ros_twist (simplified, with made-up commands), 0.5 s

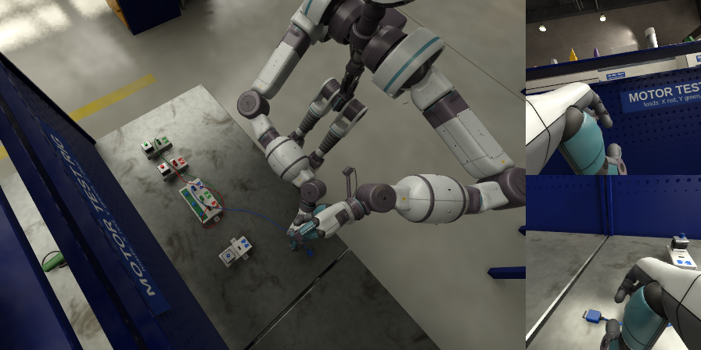R 599 425 893, 2 54 -84, 100 -3 0, 18, tips 24 31 133, 25 85 135, 9 54 93. L 698 349 1264, 66 -38 -65, -74 -17 -65, 18, tips 24 -31 133, 25 -85 135, 9 -55 93. Base. Camera 887 359 1969, -30 -25 -92, -77 64 8

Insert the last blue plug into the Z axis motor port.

right_twist: {linear: {x: 0.000, y: 0.039, z: -0.043}, angular: {x: 0.00, y: 0.02, z: 0.05}}
right_gripper: {position: 0.018}
right_thumb: {thumb_x: 0.000, thumb_y: 0.000, thumb_z: 0.000}
right_index: {index_x: 0.000, index_y: 0.000, index_z: 0.000}
right_middle: {middle_x: 0.000, middle_y: 0.000, middle_z: 0.000}
left_twist: {linear: {x: 0.000, y: 0.000, z: 0.000}, angular: {x: 0.00, y: 0.00, z: 0.00}}
left_gripper: {position: 0.018}
left_thumb: {thumb_x: 0.000, thumb_y: 0.000, thumb_z: 0.000}
left_index: {index_x: 0.000, index_y: 0.000, index_z: 0.000}
left_middle: {middle_x: 0.000, middle_y: 0.000, middle_z: 0.000}
cmd_vel: {linear: {x: 0.000, y: 0.000}, angular: {z: 0.000}}
